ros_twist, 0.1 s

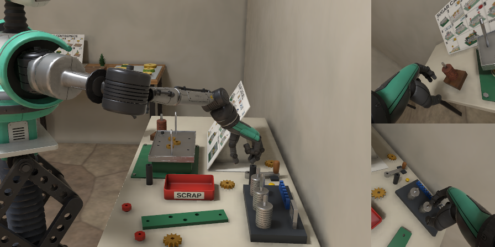R 542 -407 191, 0 1 -100, 95 -30 -1, 32, tips 15 23 124, 23 70 125, 6 70 125, -10 40 66, -21 39 59. L 563 358 125, 29 -1 -96, -96 0 -29, 43, tips 15 -17 125, 24 -76 125, 7 -76 125, -10 -40 66, -21 -39 60. Base. Camera -199 -1276 692, 50 81 -33, 85 -52 0

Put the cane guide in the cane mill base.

right_twist: {linear: {x: 0.083, y: -0.217, z: -0.018}, angular: {x: 0.03, y: -0.02, z: -0.44}}
right_gripper: {position: 0.032}
right_thumb: {thumb_x: 0.000, thumb_y: 0.000, thumb_z: 0.000}
right_index: {index_x: 0.000, index_y: 0.000, index_z: 0.000}
right_middle: {middle_x: 0.000, middle_y: 0.000, middle_z: 0.000}
right_ring: {ring_x: 0.000, ring_y: 0.000, ring_z: 0.000}
right_little: {little_x: 0.000, little_y: 0.000, little_z: 0.000}
left_twist: {linear: {x: 0.000, y: 0.000, z: 0.000}, angular: {x: 0.00, y: 0.00, z: 0.00}}
left_gripper: {position: 0.044}
left_thumb: {thumb_x: 0.000, thumb_y: 0.000, thumb_z: 0.000}
left_index: {index_x: 0.000, index_y: 0.000, index_z: 0.000}
left_middle: {middle_x: 0.000, middle_y: 0.000, middle_z: 0.000}
left_ring: {ring_x: 0.000, ring_y: 0.000, ring_z: 0.000}
left_little: {little_x: 0.000, little_y: 0.000, little_z: 0.000}
cmd_vel: {linear: {x: 0.000, y: 0.000}, angular: {z: 0.00}}
